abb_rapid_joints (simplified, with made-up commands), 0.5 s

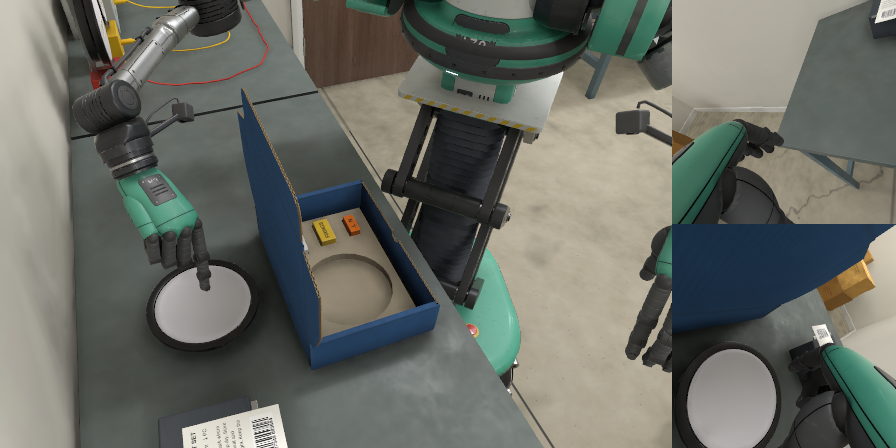R joints 82 51 -73 71 107 -64 -69, 620 -254 121, 21 -5 -98, 22 97 0, 72, tips 15 -12 123, 15 106 123, 7 43 75, -10 40 66, -22 39 59. L joints 33 50 -3 121 48 -97 25, 493 311 203, 0 0 -100, -100 0 0, 96, tips 15 12 123, 21 -106 124, 4 -106 125, -12 -107 122, -28 -104 102. Torso joints 239. Base. Camera 949 150 687, -63 -30 -72, -44 90 1
T_ROB_R: MoveAbsJ [82.3,50.5,-73.2,71.0,107.2,-63.7,-68.6], v10, fine, tool0;
T_ROB_R: g_MoveTo 71.9;
T_ROB_R: Set_thumb [15.1,-12.3,122.8];
T_ROB_R: Set_index [15.0,105.8,123.5];
T_ROB_R: Set_middle [6.5,43.4,74.5];
T_ROB_R: Set_ring [-10.2,39.8,65.8];
T_ROB_R: Set_little [-21.8,39.0,59.3];
T_ROB_L: MoveAbsJ [32.6,50.0,-2.7,120.9,48.1,-96.7,24.9], v10, fine, tool0;
T_ROB_L: g_MoveTo 96.0;
T_ROB_L: Set_thumb [15.1,12.0,123.1];
T_ROB_L: Set_index [21.1,-105.7,124.2];
T_ROB_L: Set_middle [4.0,-106.2,125.3];
T_ROB_L: Set_ring [-12.5,-106.9,121.5];
T_ROB_L: Set_little [-28.1,-104.4,102.2];
Set_torso [239.5];
Set_base [0.0,0.0,0.0];

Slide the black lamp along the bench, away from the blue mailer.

T_ROB_R: MoveAbsJ [77.0,36.8,-68.3,51.6,109.5,-55.6,-103.0], v200, fine, tool0;
T_ROB_R: g_MoveTo 71.5;
T_ROB_R: Set_thumb [15.1,-12.5,123.4];
T_ROB_R: Set_index [15.3,105.7,123.7];
T_ROB_R: Set_middle [6.6,43.5,74.6];
T_ROB_R: Set_ring [-10.2,40.1,65.3];
T_ROB_R: Set_little [-21.5,38.9,59.4];
T_ROB_L: MoveAbsJ [32.6,50.1,-2.6,121.0,48.3,-96.8,25.0], v10, fine, tool0;
